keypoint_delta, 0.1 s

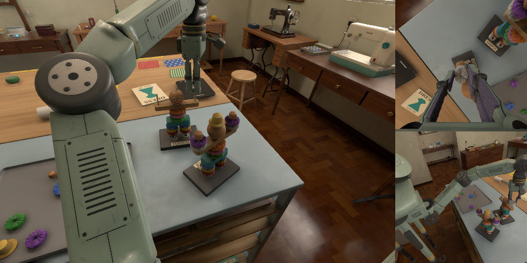R -9 269 558, 0 100 0, -20 0 -98, 29. Base. Camera 1338, 0 64 77, 100 0 0

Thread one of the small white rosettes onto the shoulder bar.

R500520500499500496501500505 B500500500
